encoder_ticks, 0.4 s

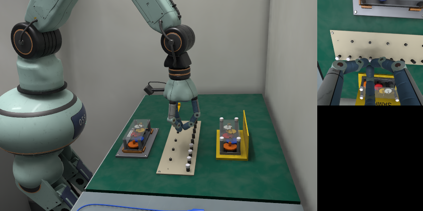R joints 23 35 104 1 35 -78, 438 -203 83, -2 -3 -100, 59 81 -4, 4, tips 0 -12 143, 9 5 141, -8 5 142. Torso joints 291. Base. Camera 426 -980 475, -6 92 -38, 100 3 -8
2310,2441,3235,2061,2447,1164,4,0,-12,143,9,5,141,-8,5,142,291,0,0,2048

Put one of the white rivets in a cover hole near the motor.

2312,2511,3171,2105,2440,1198,24,0,-20,147,18,10,146,-18,10,147,291,0,0,2048
